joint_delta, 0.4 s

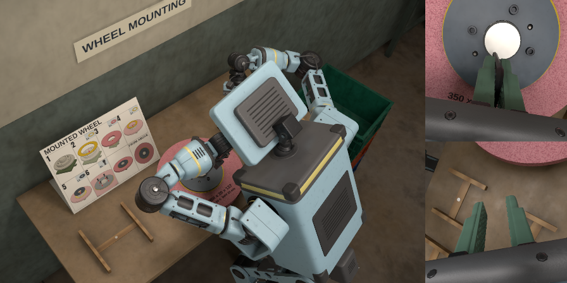R joints 122 52 -79 106 -53 93 -56, 423 -183 203, -36 41 -84, 88 46 -16, 24. L joints 137 31 -91 135 -90 87 -80, 372 89 170, 27 -2 -96, -8 -100 0, 6. Torso joints 369. Base. Camera -183 931 1733, 31 -49 -81, -79 -61 6

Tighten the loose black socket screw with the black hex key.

L507465485458499537658494 B500500500
